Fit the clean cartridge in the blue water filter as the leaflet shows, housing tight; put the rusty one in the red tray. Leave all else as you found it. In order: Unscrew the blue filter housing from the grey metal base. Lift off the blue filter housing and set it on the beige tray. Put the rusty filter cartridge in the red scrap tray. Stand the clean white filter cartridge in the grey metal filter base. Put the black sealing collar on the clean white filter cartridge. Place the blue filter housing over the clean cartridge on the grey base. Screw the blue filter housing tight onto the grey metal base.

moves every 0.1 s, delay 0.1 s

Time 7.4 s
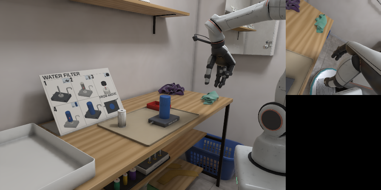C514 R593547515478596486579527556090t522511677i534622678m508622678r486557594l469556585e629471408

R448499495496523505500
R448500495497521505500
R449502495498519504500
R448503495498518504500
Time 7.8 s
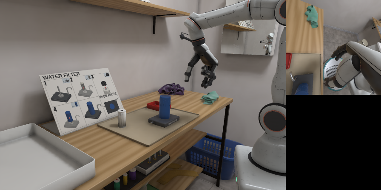C514 R570546514470595493592531525090t522511677i534622678m508622678r486557594l469556585e623471421

R447503495498518505500
R448502494498518505500
R449502494499517505500
R453502495500516504500
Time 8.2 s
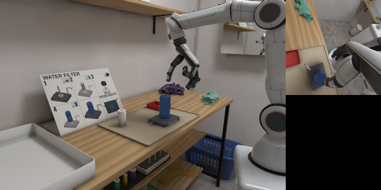C514 R547547512465594501594535499090t522511677i534622678m508622678r486557594l469556585e612473432

R463502496499512504500
R475501497499508504500
R489500499
R498500500
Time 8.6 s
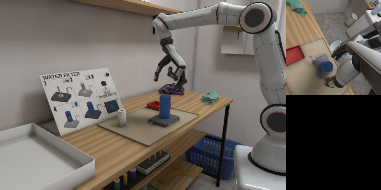C514 R533547511463593508591538483090t522511677i534622678m508622678r486557594l469556585e602476438

hold
hold
hold
hold
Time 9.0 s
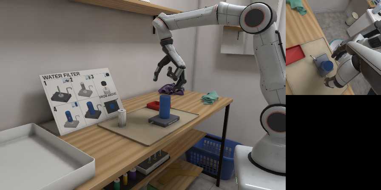C514 R533547512462592507591539483090t522511677i534622678m508622678r486557594l469556585e602476438

R501499499
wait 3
R501504497500510500500t500504500i500496500m500496500
R501509494500519500500t500507500i500497500m500497500r500501499l501500499
R500514493500523500500t500502500i500499500r500501500l501500500
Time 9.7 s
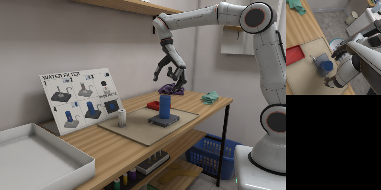C514 R533548511462592509589539478089t522511677i534621678m508621678r486557594l469556585e602476438

R500516494500525500500t500504500i500497500m500497500r500500499
R500518496500524500500t500499500i500499500m501499500r500500501
R500518498500522500500
R500518498500522500500
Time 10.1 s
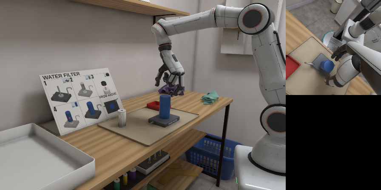C514 R533555509468592522576539448080t522516677i534618678m509618678r486557594l470556585e601477439

R500517498500522501500
R500517498500521501500
R500517499500521501500
R499516499500519501500
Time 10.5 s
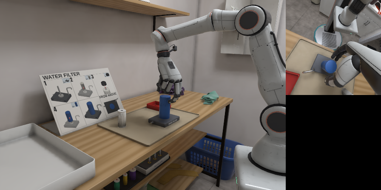C514 R533563510478592532554539426082t522515677i534618678m509618678r486557594l470556585e599478441

R500513498499515501500
R501507498499509501500
R501501500
hold
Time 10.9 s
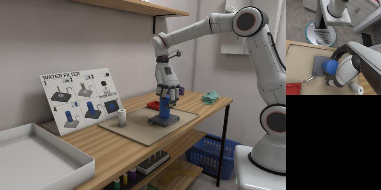C514 R532569509486592536535538415082t522515677i534618678m509618678r486557594l470556585e598479443

hold
R501498500t500503500i500497500m500497500
R501497501t500505500i500495500m500495500
R501498501501499500500i500495500m500495500
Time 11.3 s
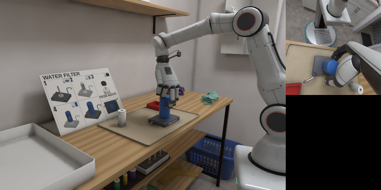C514 R532569509485592535535538415081t522515677i534617678m509618678r486557594l470556585e599479443

R501499500t500504500i500495500m500495500
R501499499500498500500t499504500i500495500m500495500
Rt499504500i500495500m500495500
R501499500500498500500t500504500i500495500m500495500
